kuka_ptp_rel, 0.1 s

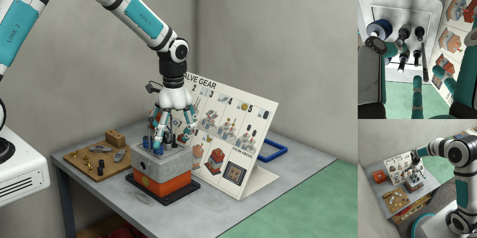R joints 3 30 104 -2 46 46, 588 -31 170, -1 -2 -100, 68 -74 1, 62, tips 0 -41 147, 113 -36 130, 22 30 146, -22 31 146, -113 -37 129. Torso joints 744. Base. Camera -162 -920 755, 59 69 -42, 75 -66 -1

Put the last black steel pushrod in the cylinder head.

PTP_REL {A1 -0.21, A2 -3.12, A3 0.84, A4 -0.02, A5 0.90, A6 -0.88}
GRIP(60.5)
